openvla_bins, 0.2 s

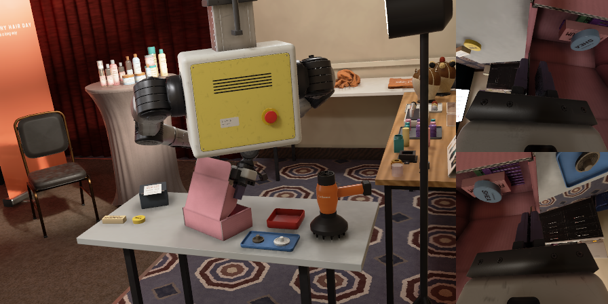R 32 160 1875, -27 96 -7, 70 15 -70, 2. L -103 131 2020, -28 96 -7, 65 13 -75, 16. Base. Camera 830, -11 -95 -28

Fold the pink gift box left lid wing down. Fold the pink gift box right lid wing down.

128 128 128 128 128 128 1 135 118 133 128 128 128 44 128 128 128
